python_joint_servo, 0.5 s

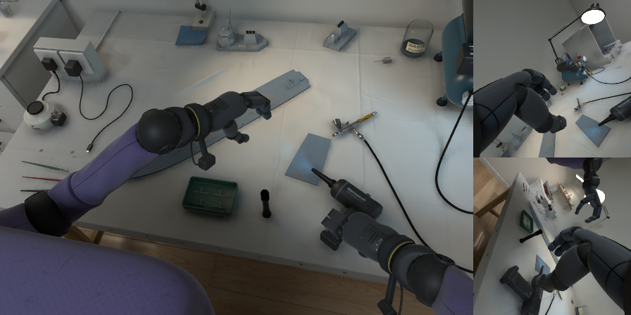R joints -3 103 -31 117 -158 -18 -153, 407 -382 175, 45 11 -88, 41 85 32, 53, tips 17 6 106, 26 75 107, 7 75 107. L joints 56 -11 -49 85 12 -62 30, 548 -178 298, 31 -37 -88, -74 49 -47, 44, tips 16 -10 105, 26 -70 106, 7 -70 106. Torso joints 345. Camera 93 -313 896, 52 21 -83, 22 -97 -11
right.servo_j([-0.053, 1.801, -0.532, 2.038, -2.755, -0.310, -2.664])
right.gripper.move(0.053)
right.move_thumb(0.017, 0.006, 0.106)
right.move_index(0.026, 0.075, 0.107)
right.move_middle(0.007, 0.075, 0.107)
left.servo_j([0.975, -0.200, -0.853, 1.490, 0.211, -1.081, 0.519])
left.gripper.move(0.044)
left.move_thumb(0.016, -0.010, 0.105)
left.move_index(0.026, -0.070, 0.106)
left.move_middle(0.007, -0.070, 0.106)
torso.move(0.345)

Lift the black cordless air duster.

right.servo_j([-0.338, 1.791, -0.245, 1.968, -2.773, -0.317, -2.634])
right.move_index(0.026, 0.075, 0.106)
right.move_middle(0.007, 0.075, 0.106)
left.servo_j([0.975, -0.199, -0.854, 1.490, 0.211, -1.080, 0.519])
